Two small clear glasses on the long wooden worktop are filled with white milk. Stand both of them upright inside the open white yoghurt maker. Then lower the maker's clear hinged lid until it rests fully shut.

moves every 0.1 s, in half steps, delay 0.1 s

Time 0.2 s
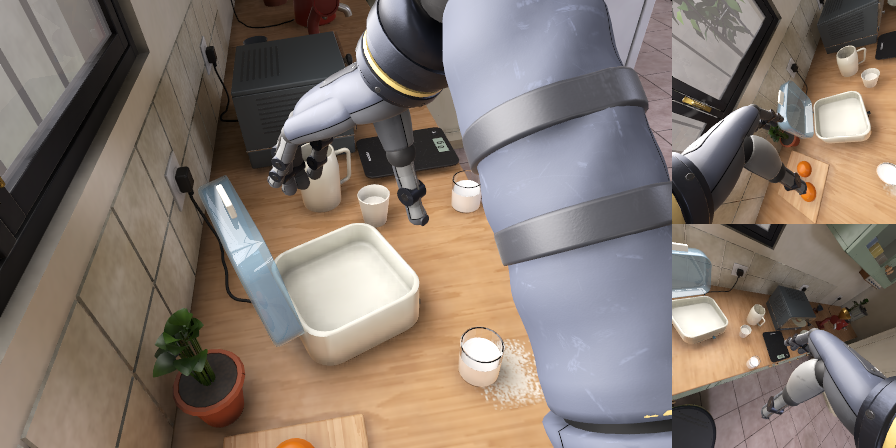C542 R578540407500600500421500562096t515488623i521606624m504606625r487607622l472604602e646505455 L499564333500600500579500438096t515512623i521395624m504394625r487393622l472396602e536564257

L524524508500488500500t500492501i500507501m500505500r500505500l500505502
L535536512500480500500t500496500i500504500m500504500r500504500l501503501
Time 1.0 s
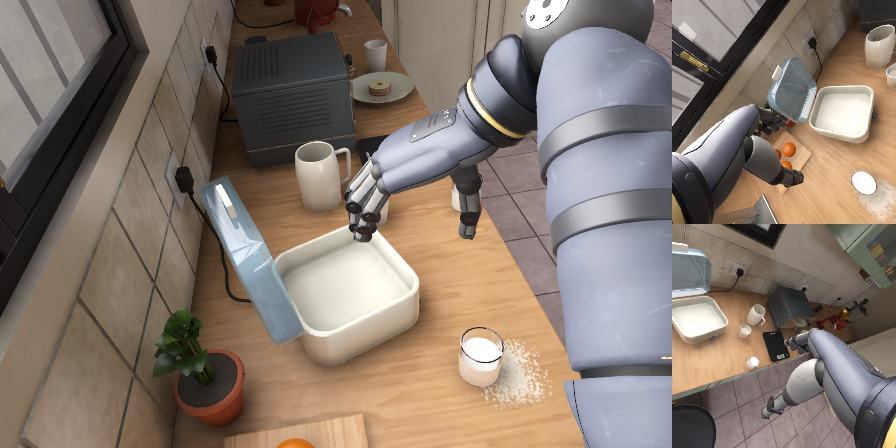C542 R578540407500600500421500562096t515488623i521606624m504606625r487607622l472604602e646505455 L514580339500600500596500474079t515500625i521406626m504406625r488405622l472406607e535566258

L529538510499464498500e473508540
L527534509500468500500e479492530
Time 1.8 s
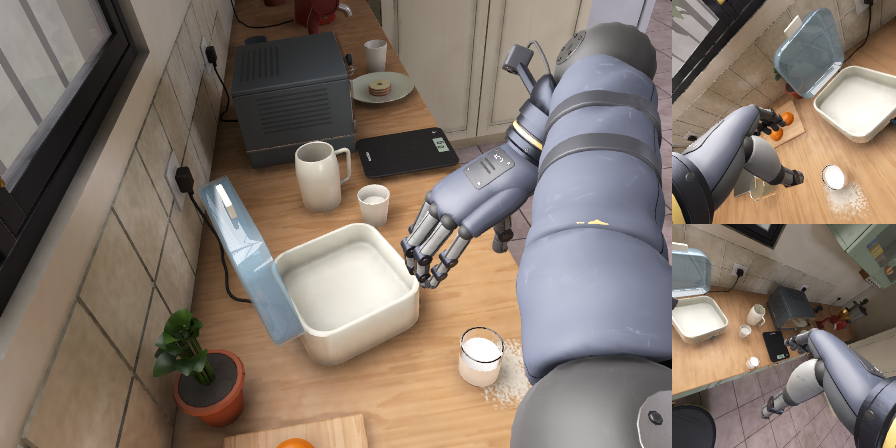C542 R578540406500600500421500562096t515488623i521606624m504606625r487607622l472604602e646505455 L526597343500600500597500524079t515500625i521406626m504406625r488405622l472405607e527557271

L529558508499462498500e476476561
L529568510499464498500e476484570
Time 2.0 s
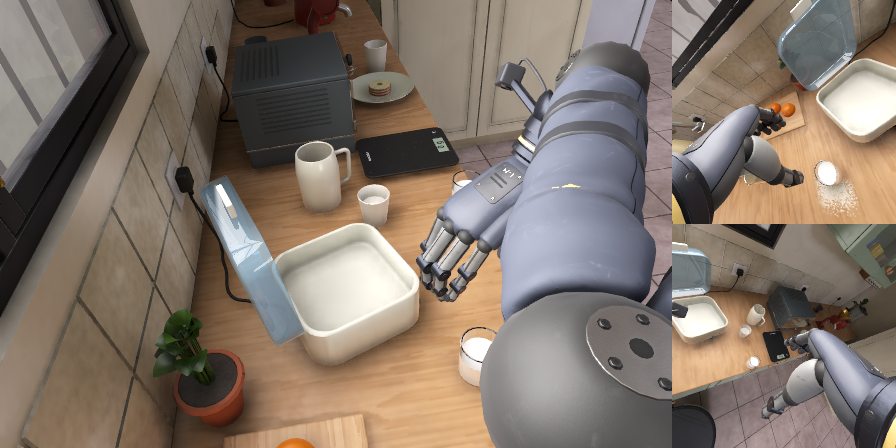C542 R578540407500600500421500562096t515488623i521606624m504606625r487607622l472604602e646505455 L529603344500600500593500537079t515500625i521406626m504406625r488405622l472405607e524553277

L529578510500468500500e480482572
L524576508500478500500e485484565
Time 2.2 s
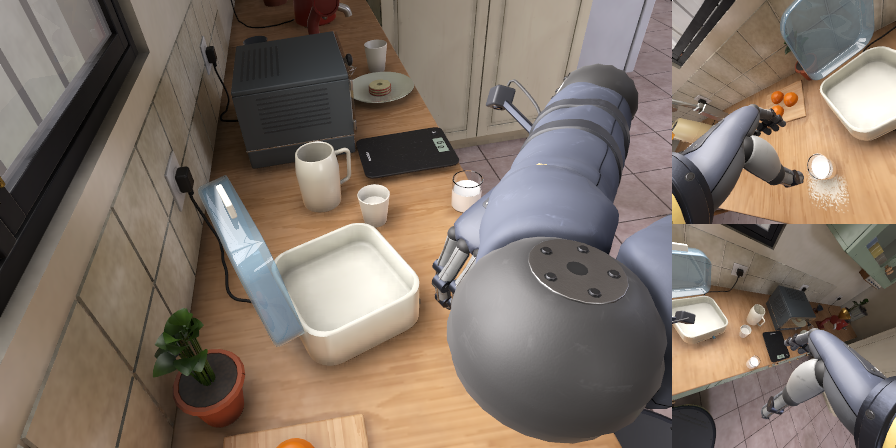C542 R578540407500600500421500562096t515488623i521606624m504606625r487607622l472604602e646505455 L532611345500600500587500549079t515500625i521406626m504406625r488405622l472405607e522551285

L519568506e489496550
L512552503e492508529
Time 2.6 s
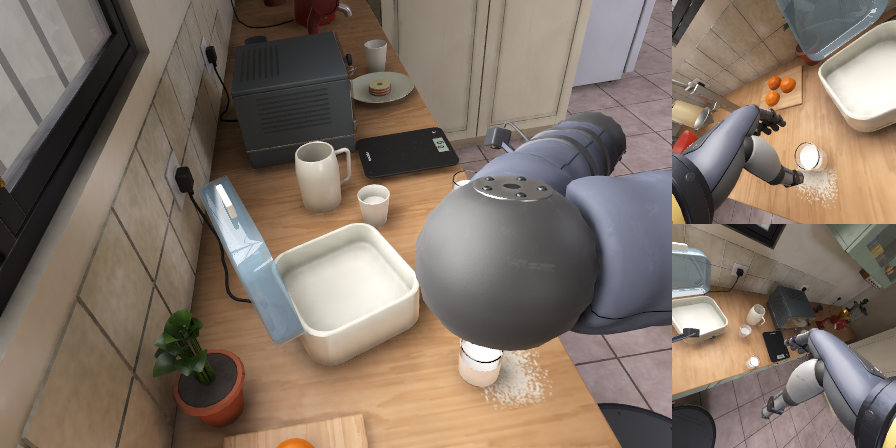C542 R578540407500600500421500562096t515488623i521606624m504606625r487607622l472604602e646506455 L536624346500600500584500555079t515500625i521406626m504406625r488405622l472405607e519550296

hold
hold
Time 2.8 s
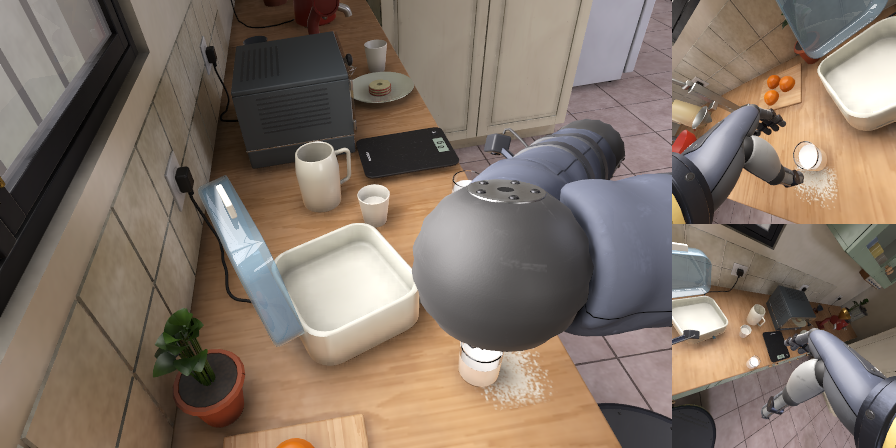C542 R578540406500600500421500562096t515488623i521606624m504606625r487607622l472604602e646506455 L536625346500600500584500554079t515500625i521406626m504406625r488405622l472405607e519551297

L501500502
hold
L500502500r500502500l500501501
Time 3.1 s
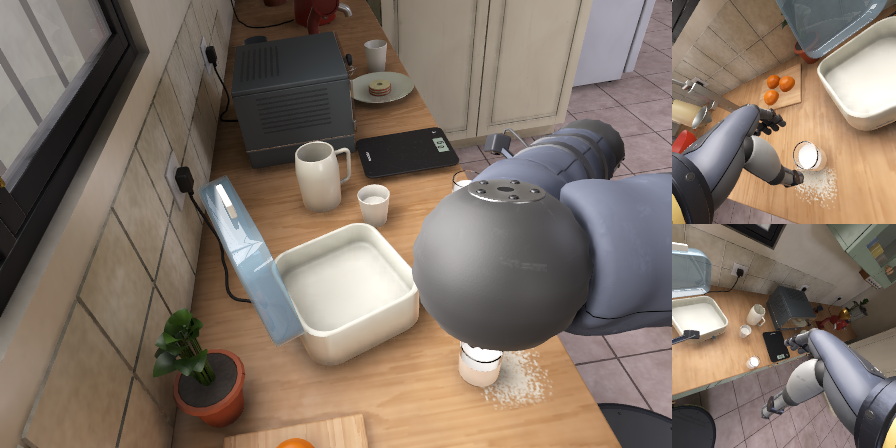C542 R578540407500600500421500562096t515488623i521606624m504606625r487607622l472604602e646506455 L536625346500600500584500554079t515500625i521406626m504406625r488405622l472405607e519551297

L500510500t500489501i500505501m500503500
L502522499t500498500i500502500r500502500
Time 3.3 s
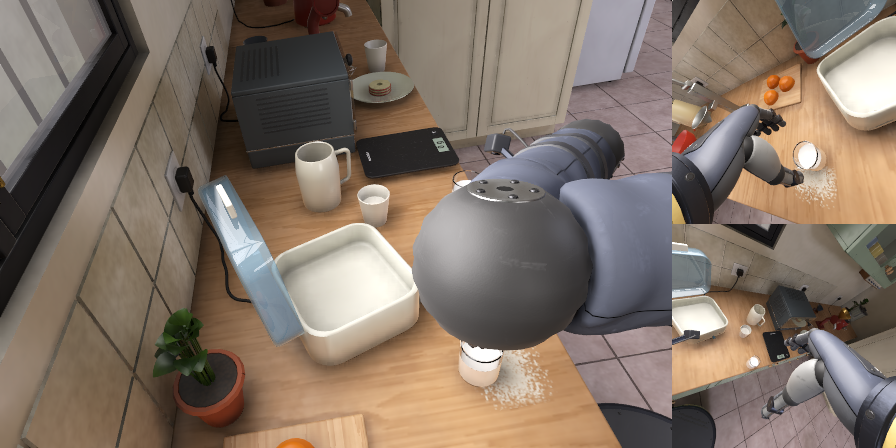C542 R578540407500600500421500562096t515488623i521606624m504606625r487607622l472604602e646506455 L536626346500600500584500554079t515500625i521406626m504406625r488406622l472405607e519551297

L502540499t500488500i500506500m500504500
L502556499t500504499i500497499m500501500
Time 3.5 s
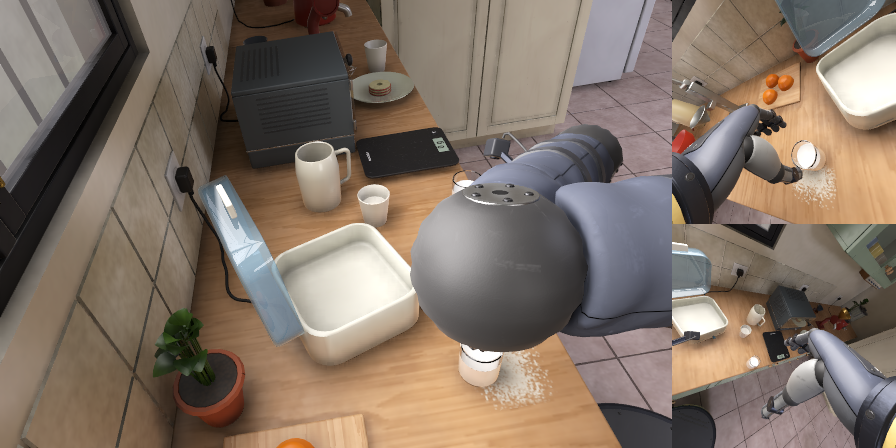C542 R578540407500600500421500562096t515488623i521606624m504606625r487607622l472604602e646506455 L536628346500600500584500554071t515494625i521409626m504408625r488407622l472406607e518552298

L500570500i500498499m500499500
L500574500e495536527
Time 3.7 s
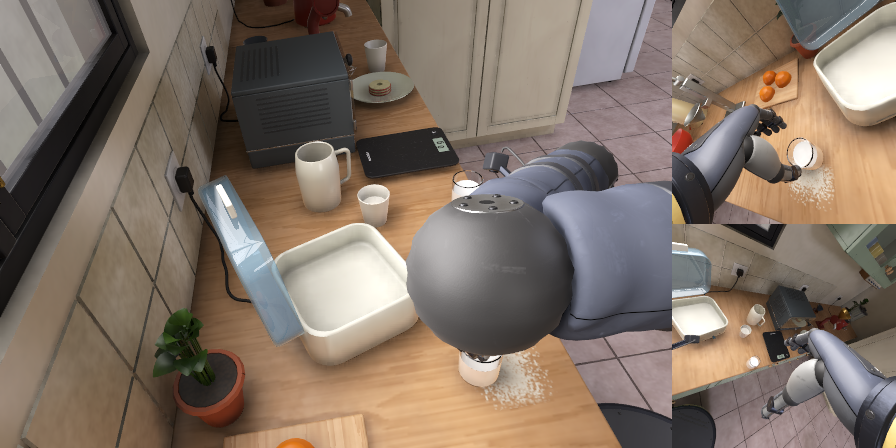C542 R578540407500600500421500562096t515488623i521606624m504606625r487607622l472604602e646506455 L536634346500600500584500554066t515491625i521410626m504409625r488408622l472406607e518556299

L500564500m500499500e495534522
L501550502e499540507
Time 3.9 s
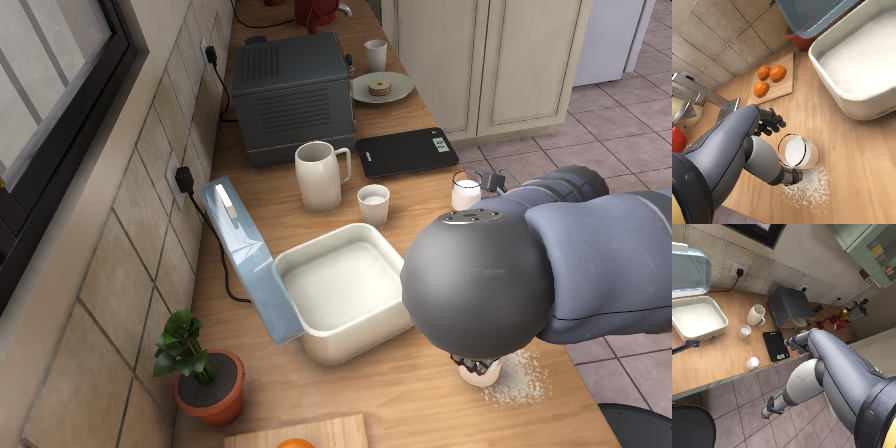C542 R578540407500600500421500562096t515488623i521606624m504606625r487607622l472604602e646506455 L536642346500600500584500554074t515497624i521408625m504408625r488408622l472406607e517560302

L502534499e502536499
L501518497e501522493
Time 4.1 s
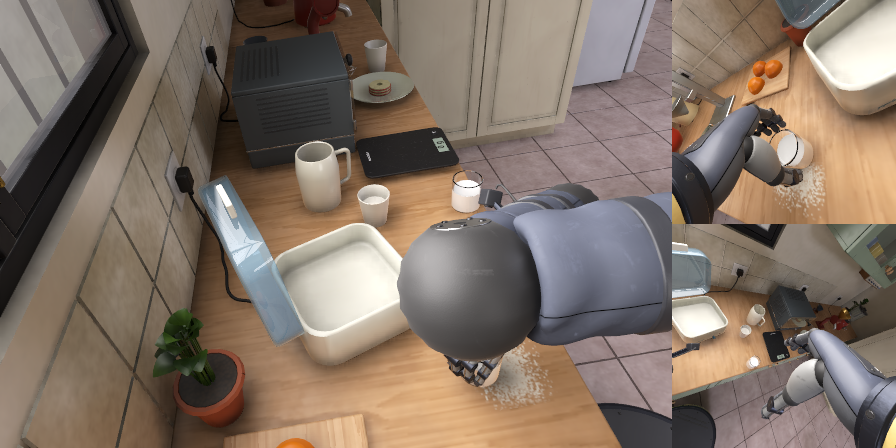C542 R578540407500600500421500562096t515488623i521606624m504606625r487607622l472604602e646506455 L536648347500600500584500554075t515498624i521408625m504408625r488408622l472406607e517564303

L500506500e502514495
Le502508499
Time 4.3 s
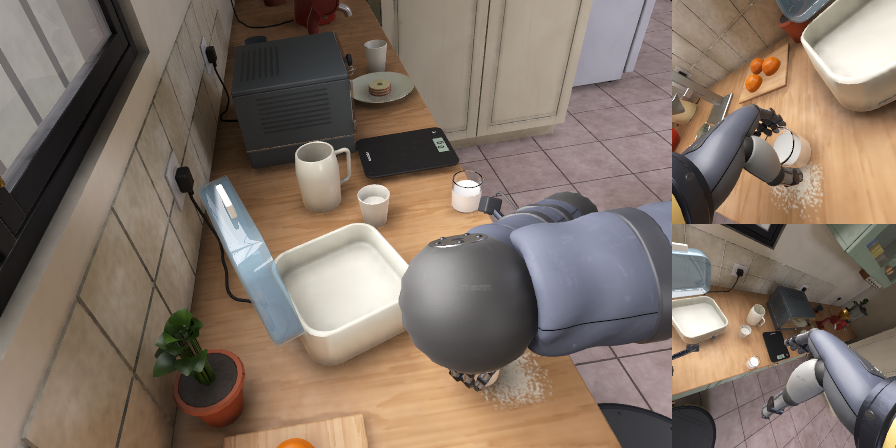C542 R578540407500600500421500562096t515488623i521606624m504606625r487607622l472604602e646505455 L536650346500600500584500554075t515498624i521408625m504408625r488408622l472406607e517567303

hold
hold
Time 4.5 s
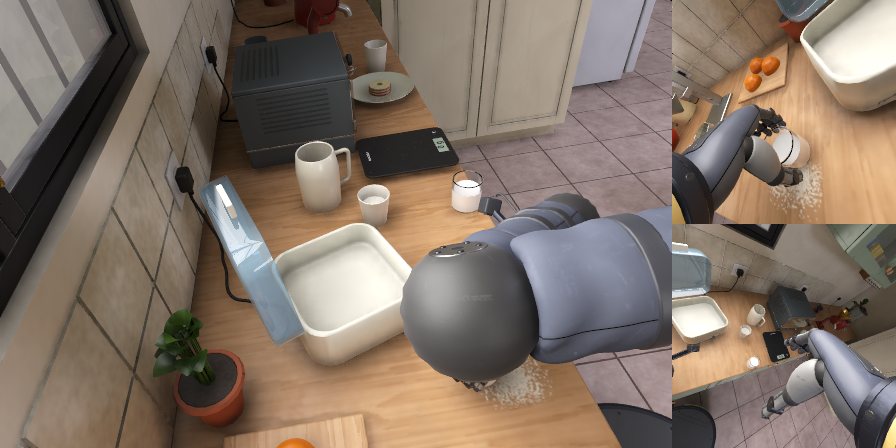C542 R578540406500600500421500562096t515488623i521606624m504606625r487607622l472604602e646505455 L536650346500600500584500554075t515498624i521408625m504408625r488408622l472406607e517568302

Lt500493500i500508500m500506500r500506500l500511502
Lt500487500i500514500m500512500r500512500l500517502
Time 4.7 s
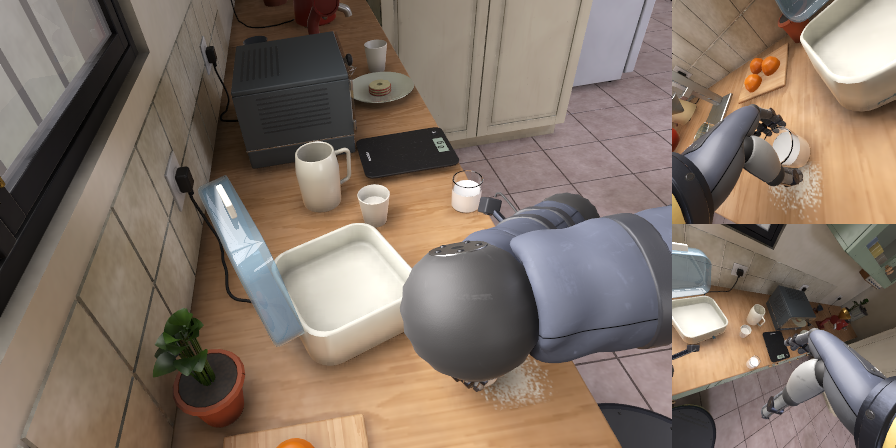C542 R578540407500600500421500562096t515488623i521606624m504606625r487607622l472604602e646505455 L536650347500600500584500554075t515498624i521408625m504408625r488408622l472406607e517568302

Lt500487500i500513500m500512500r500512500l500515501
Lt500489500i500512500m500512500r500512500l500504500
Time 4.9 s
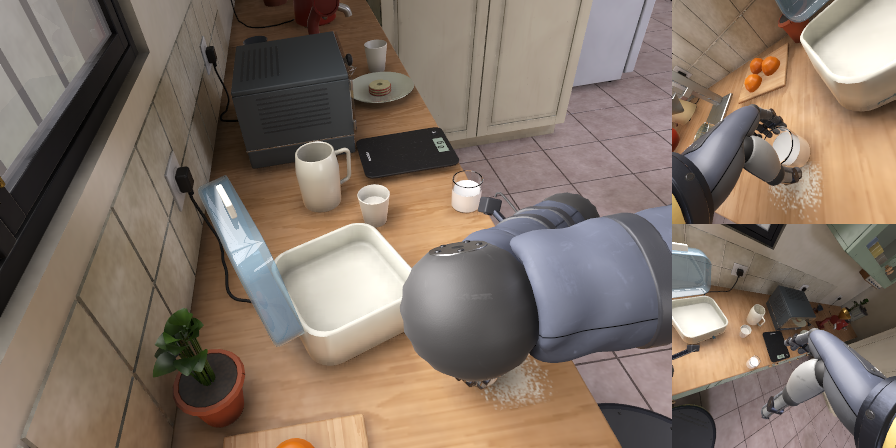C542 R578540407500600500421500562096t515488623i521606624m504606625r487607622l472604602e646505455 L536650346500600500584500554061t515491624i521416625m504414625r488414622l472417609e517568302

Lt500501500i500501500m500501500r500505500l500501500
Lt501484498i500507499m500503499r500503500
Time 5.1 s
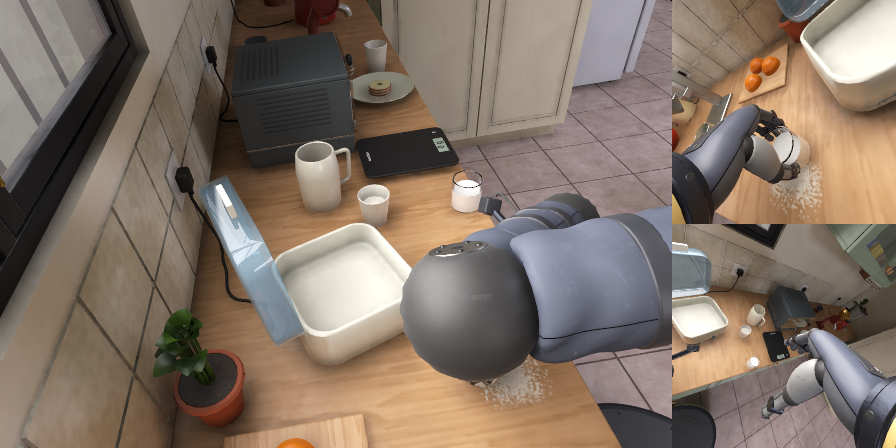C542 R578540407500600500421500562096t515488623i521606624m504606625r487607622l472604602e646505455 L536650346500600500584500554053t515487624i521421625m504418626r488420622l472423609e517568302

Lt502468493i500514498m500506498
Lt503460488i499519496m500510497
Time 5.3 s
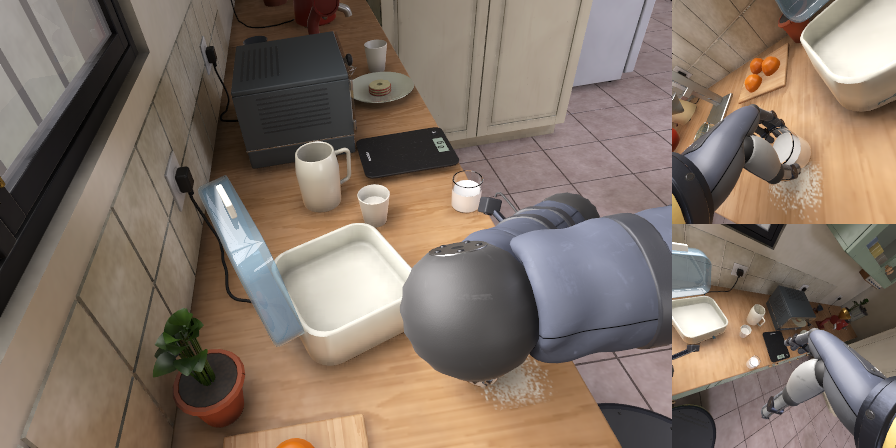C542 R578540407500600500421500562096t515488623i521606624m504606625r487607622l472604602e646505455 L536650346500600500584500554052t515488624i521422625m504419626r488424622l472423609e517568302

L499498498t503463489i499520496m500512497
L499488498t503462489i499524495m500516497r500503500l500503500
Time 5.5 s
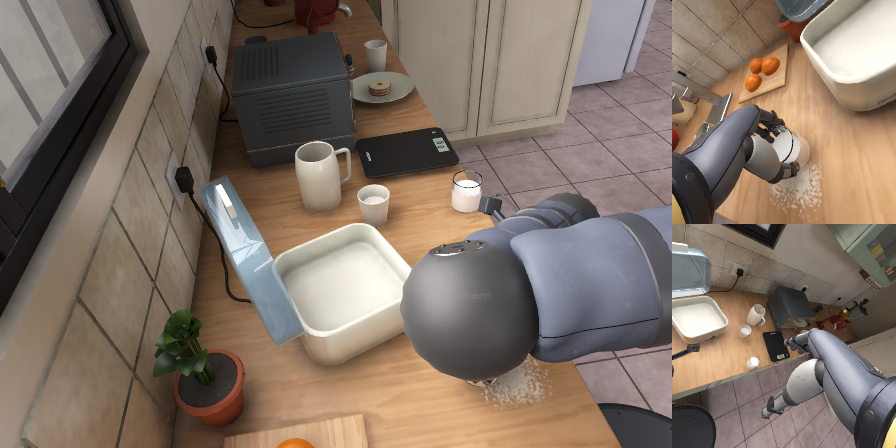C542 R578540407500600500421500562096t515488623i521606624m504606625r487607622l472604602e646505455 L536650347500600500584500554050t515484624i521421625m504418625r488424622l472423609e517568302

L500474500i500526495
L501454502i500525495
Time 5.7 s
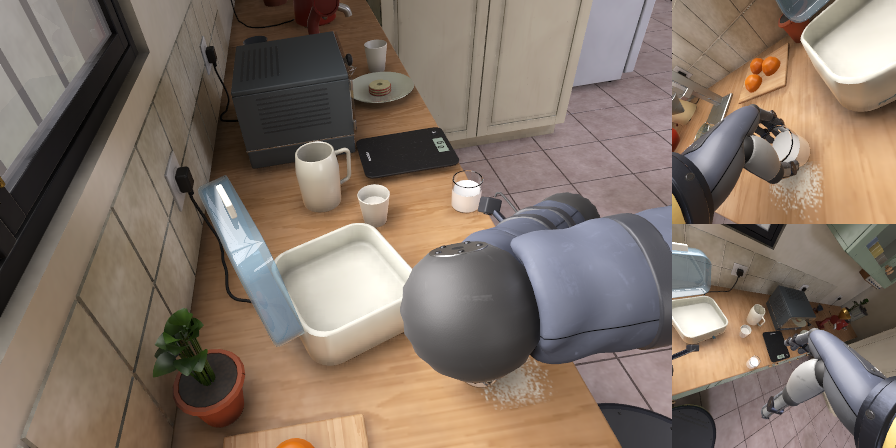C542 R578540407500600500421500562096t515488623i521606624m504606625r487607622l472604602e646505455 L536650346500600500584500554049t516483624i521420625m504418625r488424622l472423609e517567302

Re500500500 L501434502500506500500e501460484
L496412502500514500500e506446471
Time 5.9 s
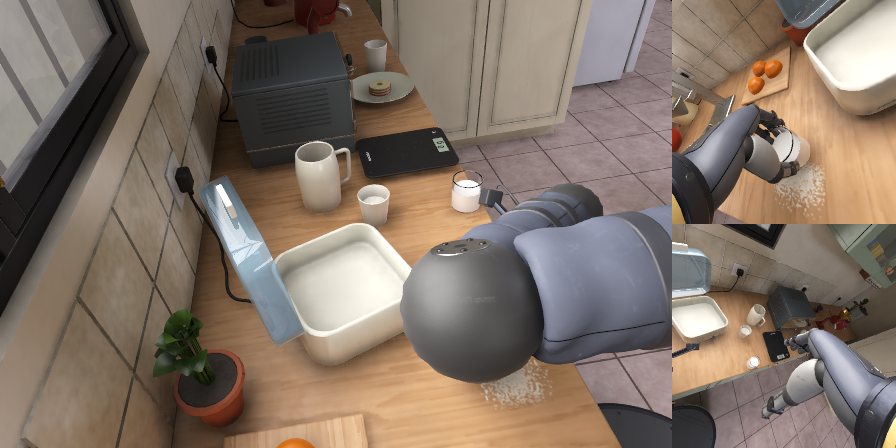C542 R578540407500600500421500562096t515488623i521606624m504606625r487607622l472604602e646505455 L536645346500600500584500554049t516484624i521421625m503418626r488427622l472426609e517565301

L488404508500522500500e508438463
L468408520500530500500
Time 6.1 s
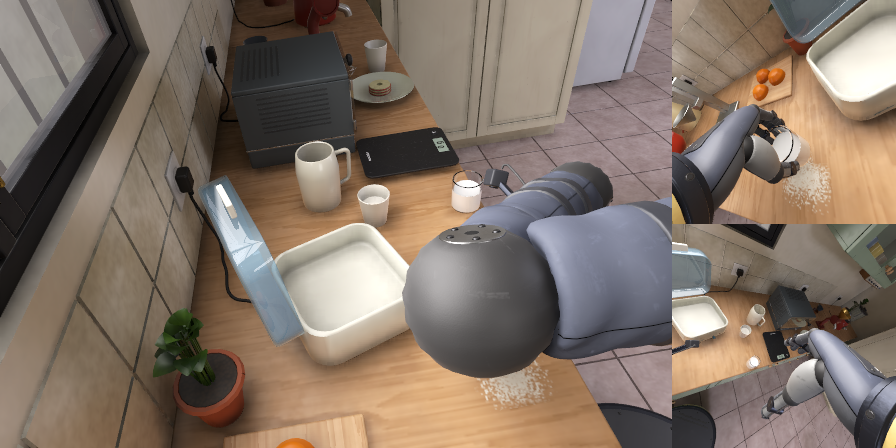C542 R578540407500600500421500562096t515488623i521606624m504606625r487607622l472604602e646506455 L536639347500600500586500552049t516484624i521421625m503418626r488427622l472426609e518559298

L445424533500534500500
L425456543500536500500
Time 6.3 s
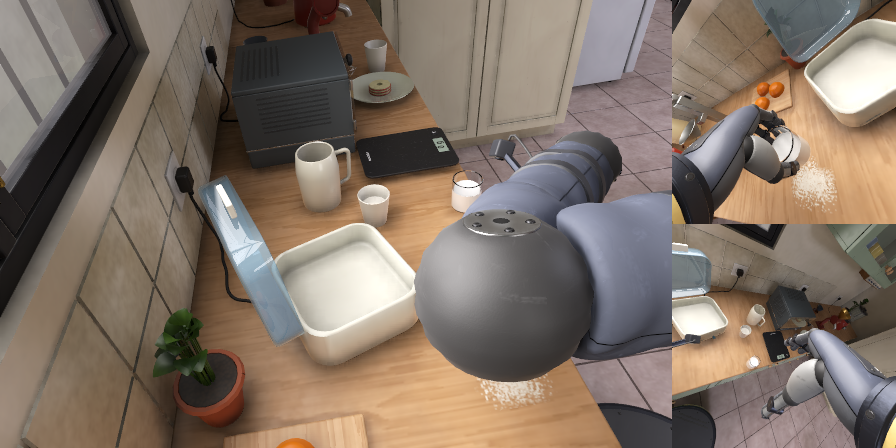C542 R578540407500600500421500562096t515488623i521606624m504606625r487607622l472604602e646505455 L533626349500600500592500540049t516484624i521421625m503418626r488427622l472426609e519553293

L414480551500538500500
L409496555500538500500e505494487
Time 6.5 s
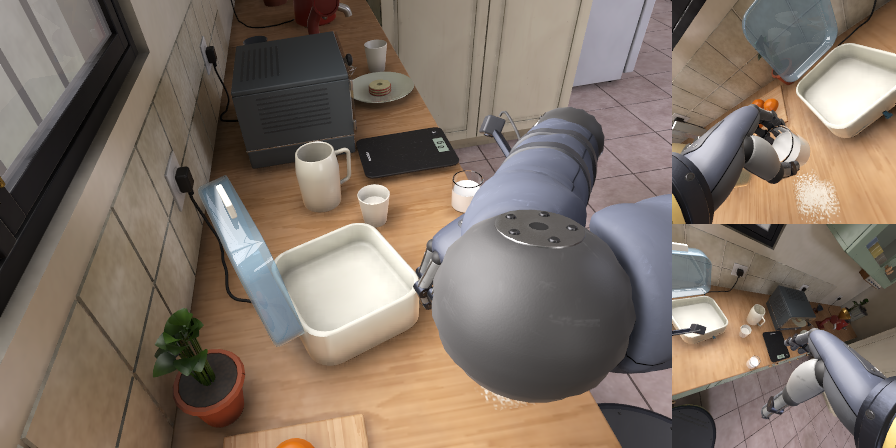C542 R578540406500600500421500562096t515488623i521606624m504606625r487607622l472604602e646505455 L525620353500600500596500528049t516484624i521421625m503419626r488427622l472426609e520550289

L409504555501536502500e502494504
L413506554501530502500
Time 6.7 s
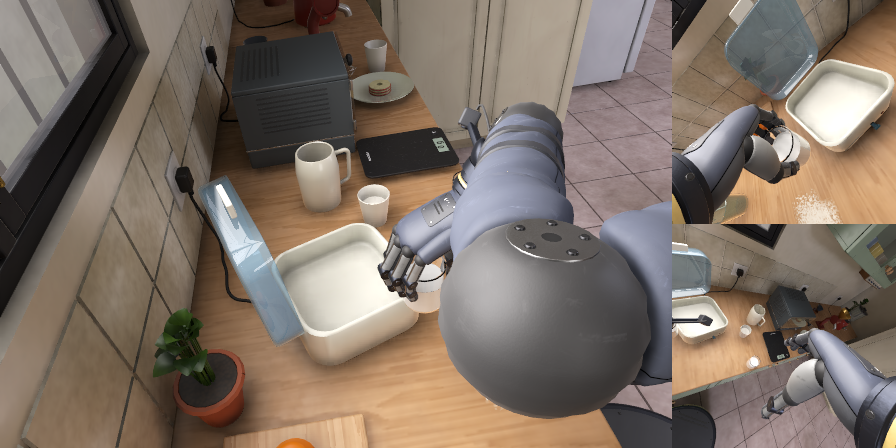C542 R578540407500600500421500562096t515488623i521606624m504606625r487607622l472604602e646505455 L515620359501600500599499514049t516484624i521421625m503418626r488427622l472426609e521550287

L419506548501524502500
L433506540501518502500
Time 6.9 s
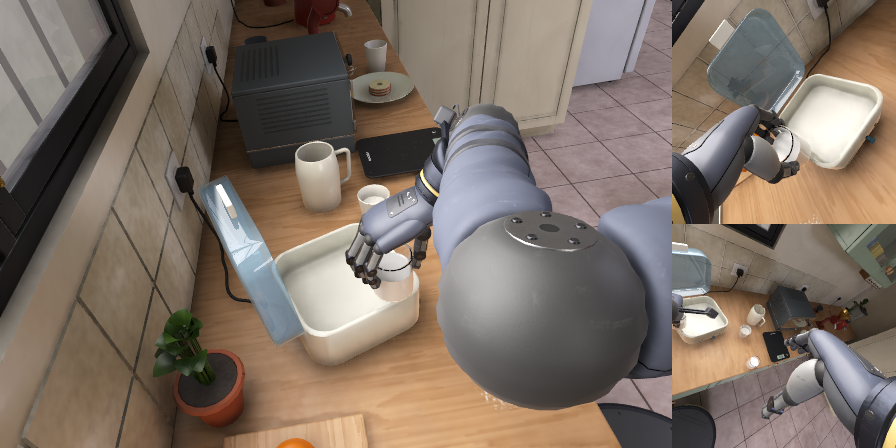C542 R578540407500600500421500562096t515488623i521606624m504606625r487607622l472604602e646505455 L505620365501600500600499502049t516484624i521421625m503419626r488427622l472426609e521549288

L449504532501510502500
L468502522
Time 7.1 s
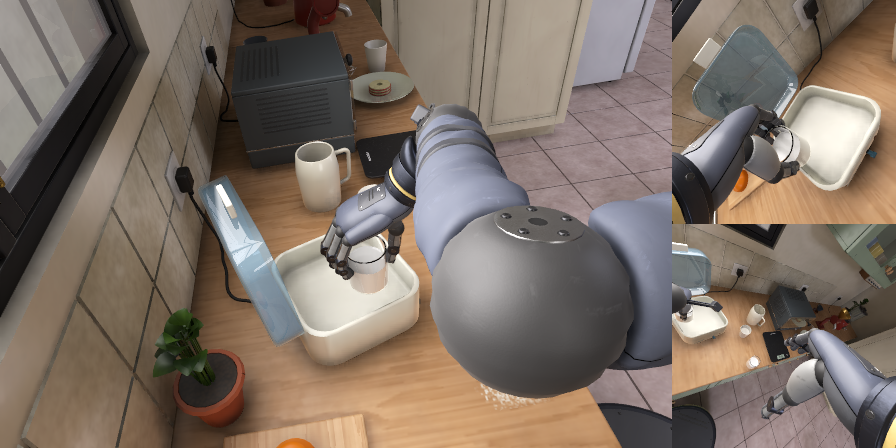C542 R578540407500600500421500562096t515488623i521606624m504606625r487607622l472604602e646505455 L499621369500600499600500496049t516484624i521421625m503418626r488427622l472426609e520550290

L484502512
L494500505
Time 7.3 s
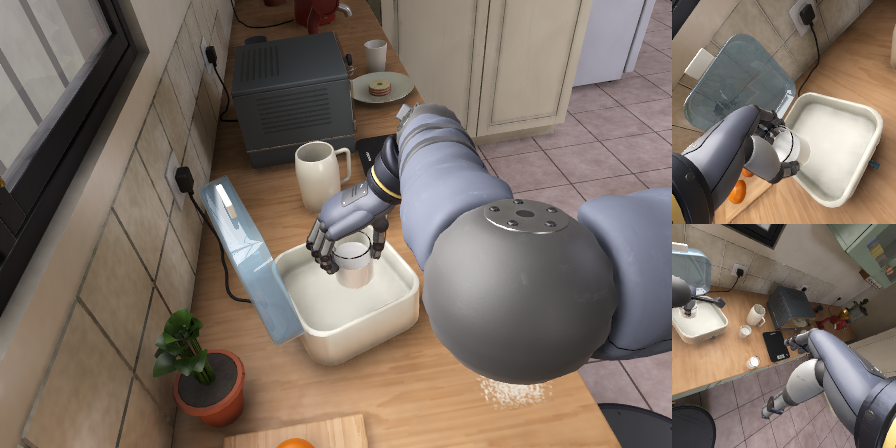C542 R578540407500600500421500562096t515488623i521606624m504606625r487607622l472604602e646505455 L494621372500600499600500493049t516484624i521421625m503418626r488427622l472426609e520551292

hold
hold
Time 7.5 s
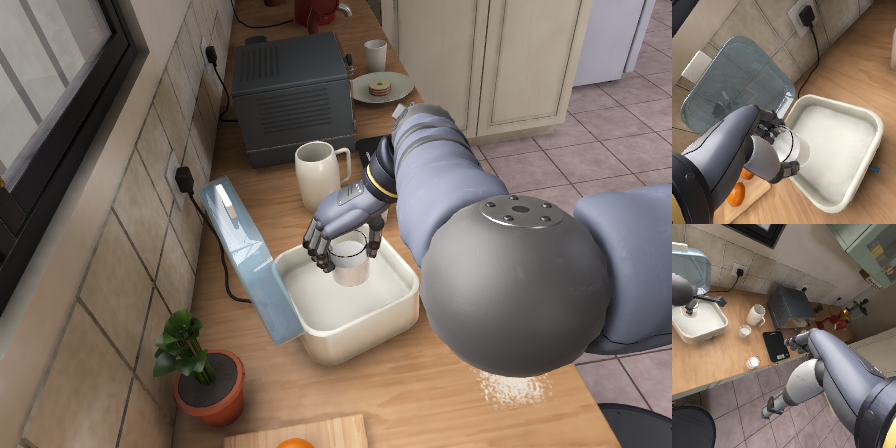C542 R578540407500600500421500562096t515488623i521606624m504606625r487607622l472604602e646505455 L493621373500600500600500493049t516484624i521421625m503418626r488427622l472426609e519551293

L500508500e499498503
L500520500t502462488m502515496e498500505
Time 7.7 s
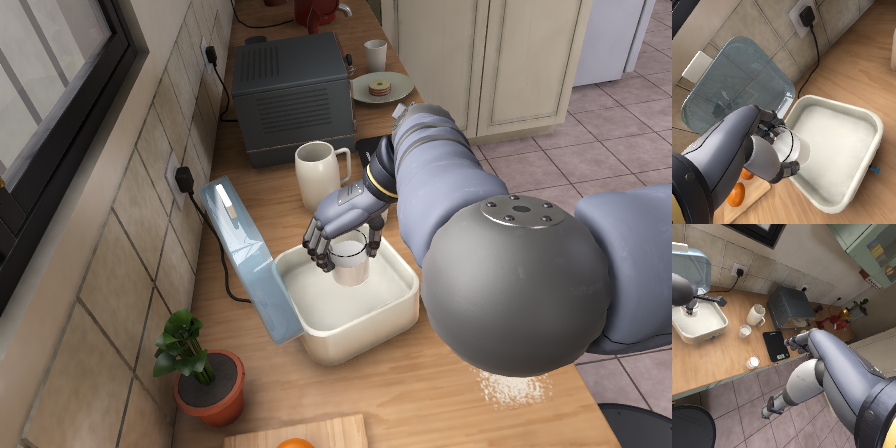C542 R578540407500600500421500562096t515488623i521606624m504606625r487607622l472604602e646505455 L493621373500600500600500493049t516484624i521421625m503419626r488427622l472426609e519551293

L500536500
L501550502
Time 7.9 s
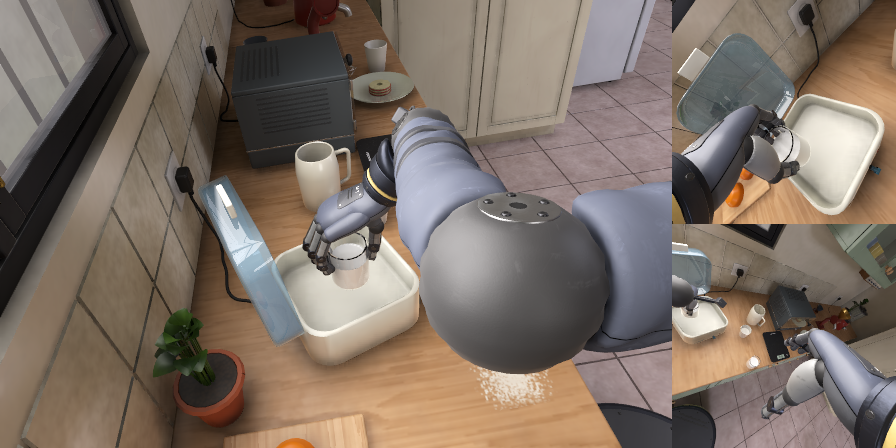C542 R578540407500600500421500562096t515488623i521606624m504606625r487607622l472604602e646505455 L492623373500600500600500493049t515484624i522421625m504418626r488427622l472426609e519551293

L502556499
L502554499
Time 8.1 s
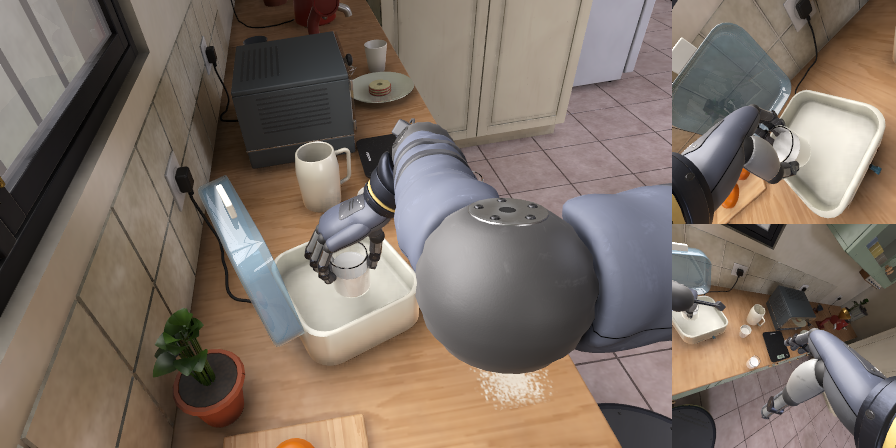C542 R578540407500600500421500562096t515488623i521606624m504606625r487607622l472604602e646505455 L492629373500600500600500493049t515484624i522421625m505418626r488427622l472426609e519553295

L500544500
L500532500e498510510
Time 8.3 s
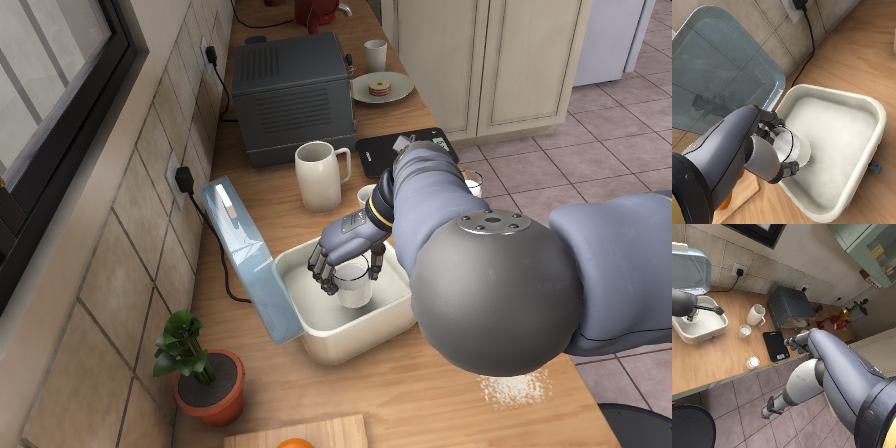C542 R578540407500600500421500562096t515488623i521606624m504606625r487607622l472604602e646505455 L492635373500600500600500493049t515484624i522421625m505418626r488427622l472426609e518556296

L502520499
L502510499
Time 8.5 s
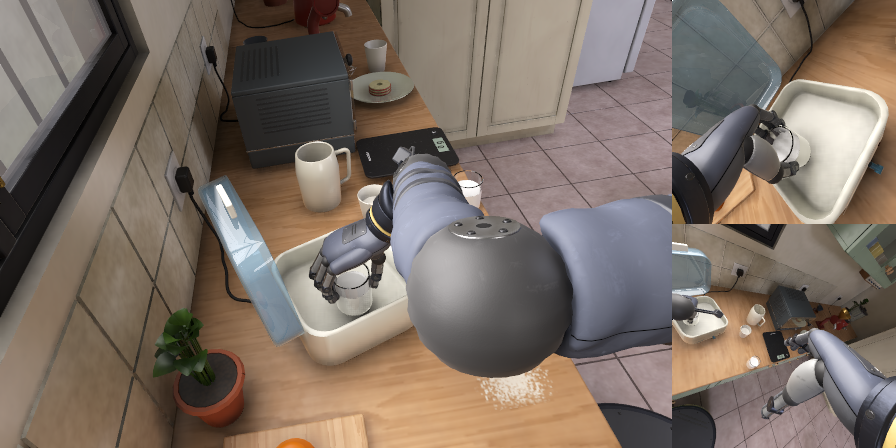C542 R578540407500600500421500562096t515488623i521606624m504606625r487607622l472604602e646506455 L492639373500600500600500493049t515484624i522421625m505418626r488427622l472426609e518557297

hold
L500502500
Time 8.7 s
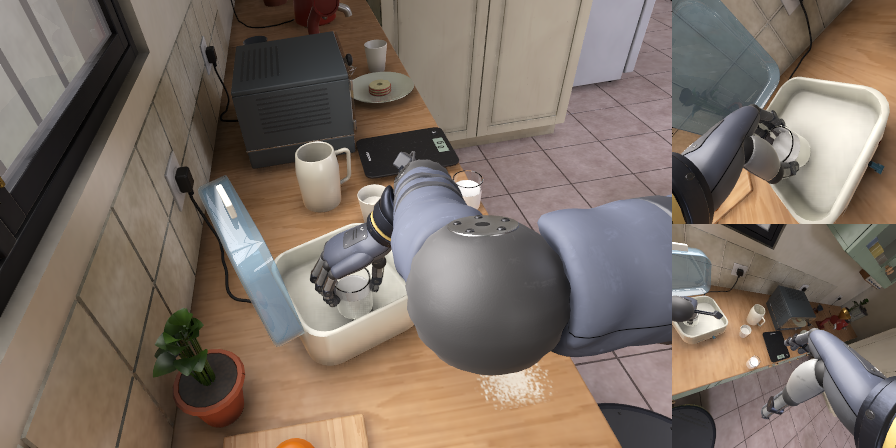C542 R578540407500600500421500562096t515488623i521606624m504606625r487607622l472604602e646506455 L492640373500600500600500494049t515484624i522421625m505418626r488427622l472426609e518558297

R500500500
hold
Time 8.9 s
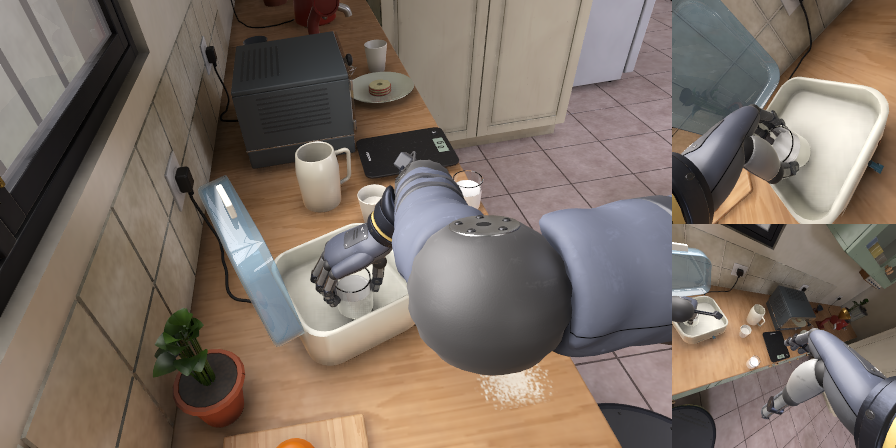C542 R578540407500600500421500562096t515488623i521606624m504606625r487607622l472604602e646506455 L493640373500600500600500493049t515484624i522421625m505419626r488427622l472426609e518558297

L500502500t503470493i498518497m499511498
Lt501490499i499506500m500504500
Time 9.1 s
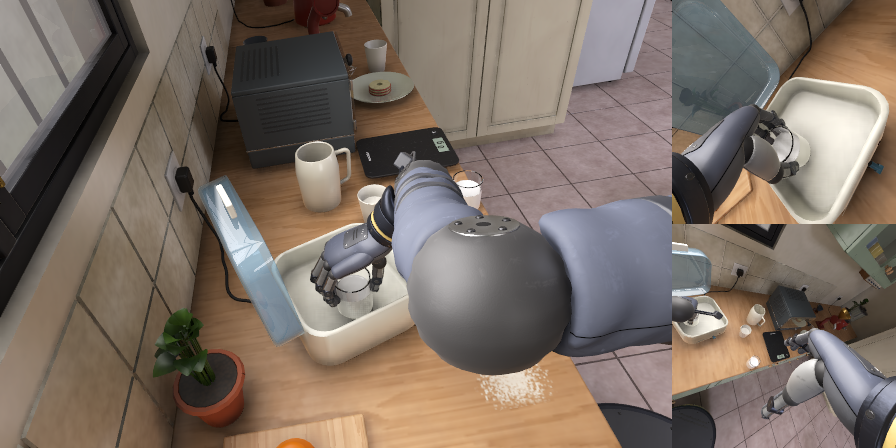C542 R578540407500600500421500562096t515488623i521606624m504606625r487607622l472604602e647506455 L492640373500600500600500493049t515484624i522421625m505419626r488427622l472426609e518558297

L500498500t500501500i500499500m500499500r500499500l500499500
L500488500t500502500i501498500m501498500r500497500l500497500
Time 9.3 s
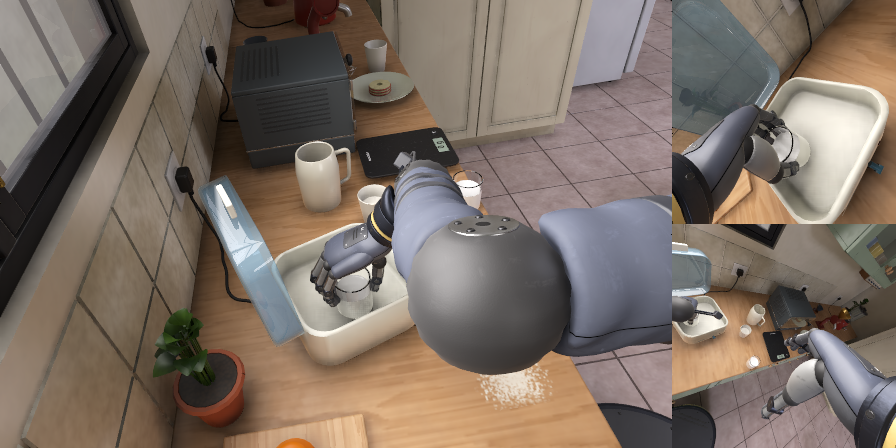C542 R578540407500600500421500562096t515488623i521606624m504606625r487607622l472604602e647506455 L492640373500600500600500493050t515485624i521421626m505418626r488427622l472426609e518558297

L500474500t500503500i501497500m501497500r500496500l500496500
L500446500t500503500i500496500m500496500r500495500l500495500
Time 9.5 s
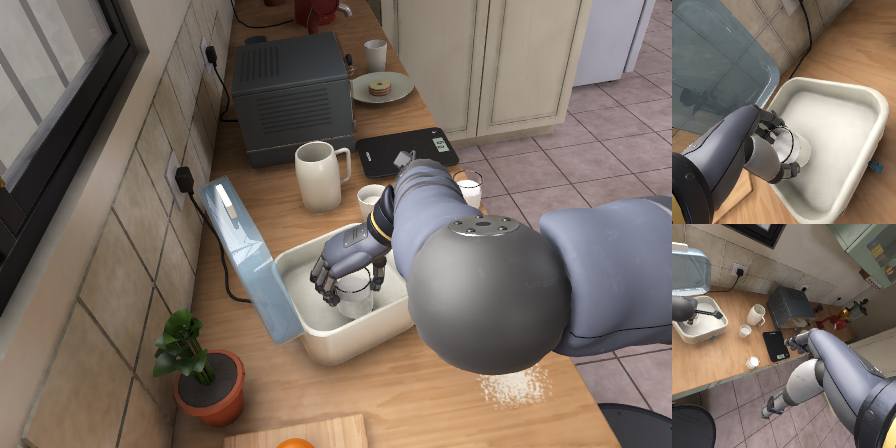C542 R578540407500600500421500562096t515488623i521606624m504606625r487607622l472604602e647506455 L493640373500600500600500493054t515487624i522419626m505417626r488426622l472425609e518558297

L504424505500502500500t500513500i500489500m499489500r500485500l500486499e505464488
L519418522500506500500t500514500i499488500m499488500r500483500l500484498e504460503
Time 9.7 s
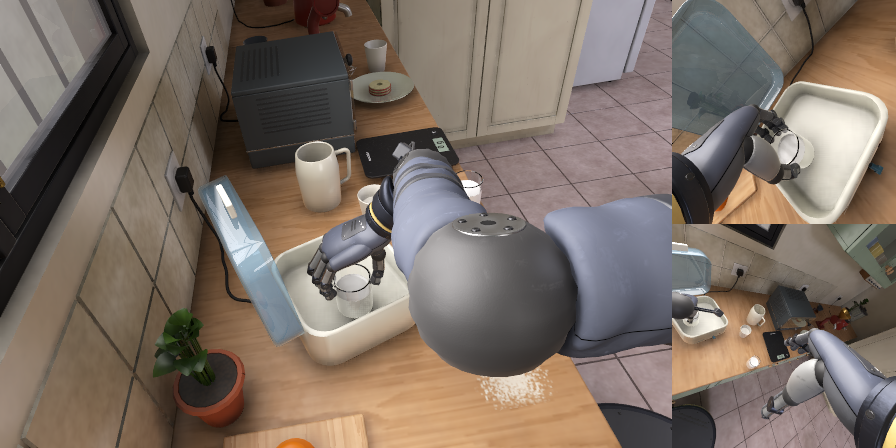C542 R578540407500600500421500562096t515488623i521606624m504606625r487607622l472604602e647506455 L492634373500600500600500494057t515488624i522417626m506415626r488423622l472421609e518556296

L539424543500510500500t500509499i499492499m499493499e501464520
L557456566499516498500m499500499l500495498e497476548
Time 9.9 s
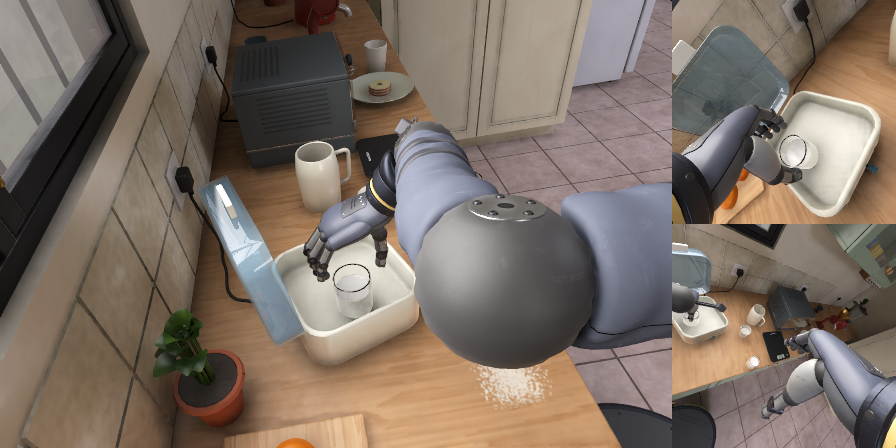C542 R578540406500600500421500562096t515488623i521606624m504606625r487607622l472604602e646505455 L494625375500600500600500492075t515498625i522408626m505406626r488411622l472409609e519551295

L566488581499522498500e494488565
L573506587500526500500e495496576
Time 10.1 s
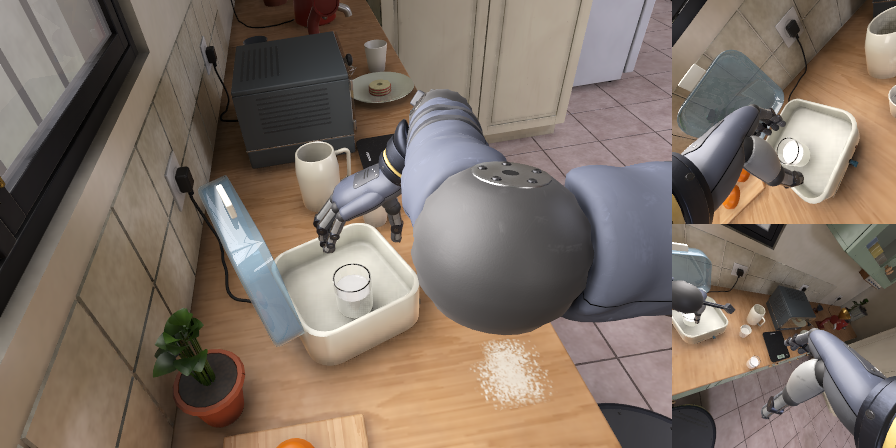C542 R578540406500600500421500562096t515488623i521606624m504606625r487607622l472604602e646505455 L500620381500600500599500486080t515501624i521406625m504405625r488406622l472406607e518548300

L573508587500528500500l500498499e498498579
L574508584500530500500e502500577
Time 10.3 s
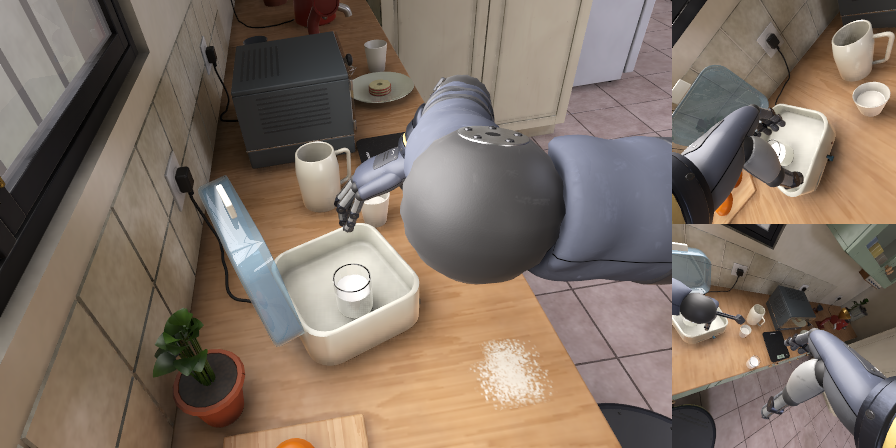C542 R578540407500600500421500562096t515488623i521606624m504606625r487607622l472604602e646505455 L508620391500600500597500476080t515501624i521406625m504406625r488406622l472407608e518548308

L574508584500532500500e506502577
L573508587502532499500e510502575
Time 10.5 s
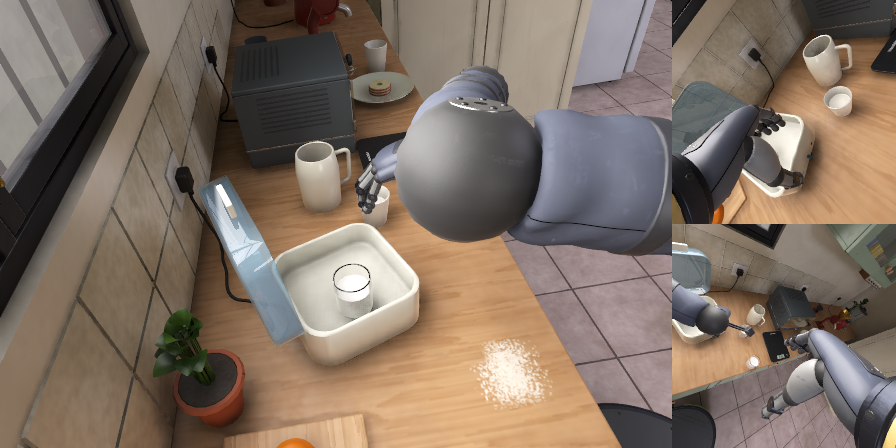C542 R578540407500600500421500562096t515488623i521606624m504606625r487607622l472604602e646505455 L516621400500600499594500466080t515501624i521406625m504406625r488406622l473408608e518548317

L572508585502532499500e514504575
L572508585500530500500e518508578
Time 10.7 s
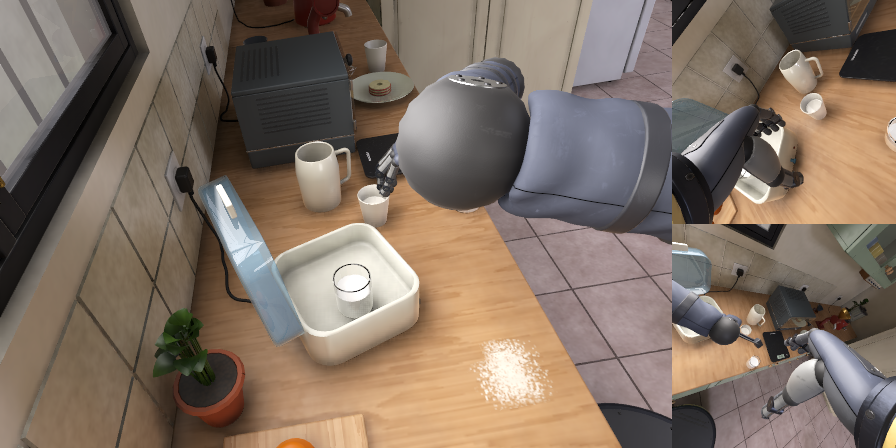C542 R578540407500600500421500562096t515488623i521606624m504606625r487607622l472604602e646506455 L524622409500600500589500454080t515501624i521406625m504406625r488406622l473408608e519548326

L572508585500528500500e522508578
L572508585502526499500e527512578
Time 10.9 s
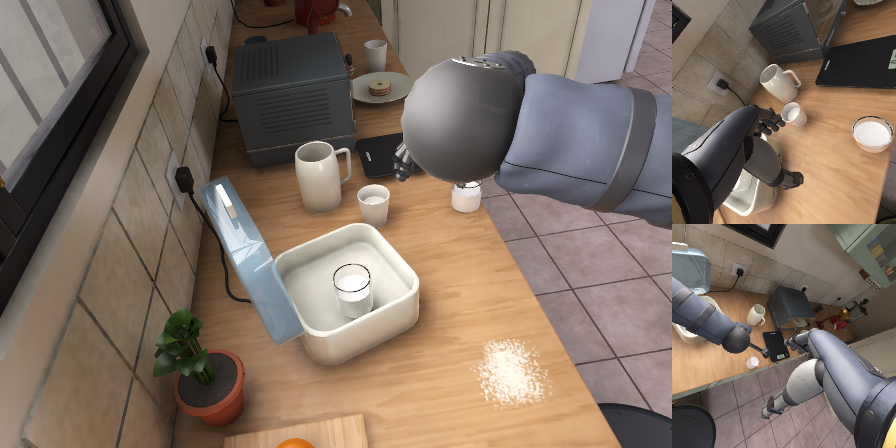C542 R578540407500600500421500562096t515488623i521606624m504606625r487607622l472604602e646506455 L532623419500600499583500444080t515501624i521406625m504406625r488406622l473408608e521549335

L570508579502522499500e530516575
L560506569501514502500e530514566
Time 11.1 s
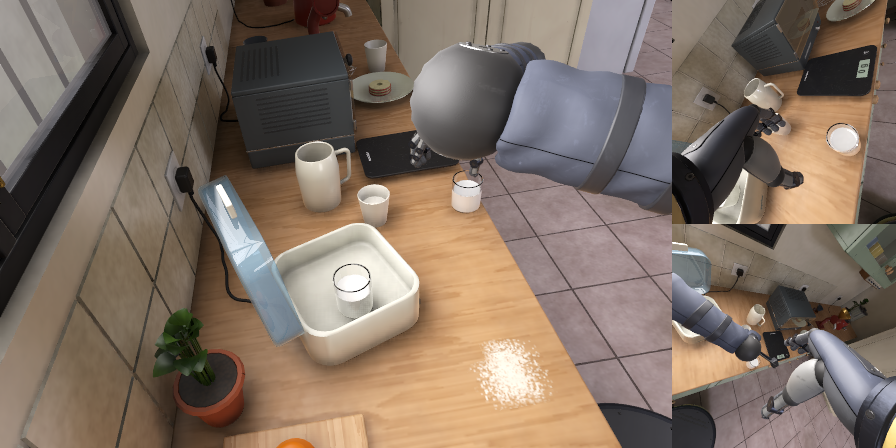C542 R578540407500600500421500562096t515488623i521606624m504606625r487607622l472604602e646506455 L540624428500600499577499436080t515501624i521406625m504406625r488406622l473408608e524550343

L547504555501508502500e529510555
L532504538e523502538
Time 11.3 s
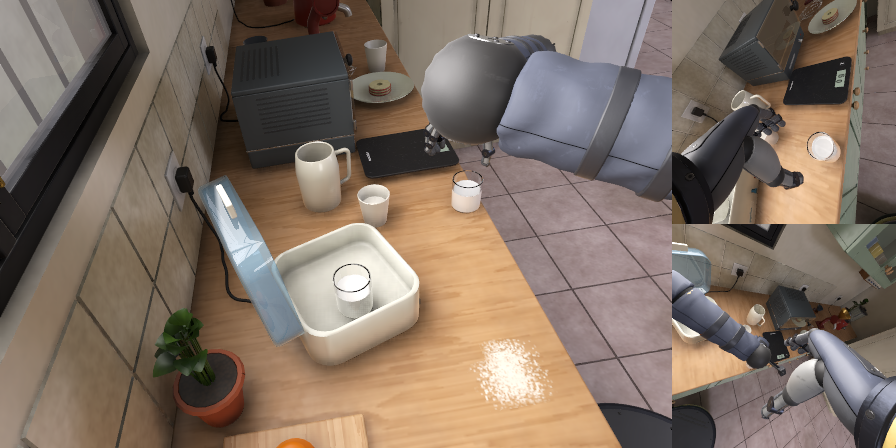C542 R578540407500600500421500562096t515488623i521606624m504606625r487607622l472604602e646505455 L547624436500600499573500432080t515501624i521406625m504406625r488406622l473408608e528551351

L519502522
L508500507
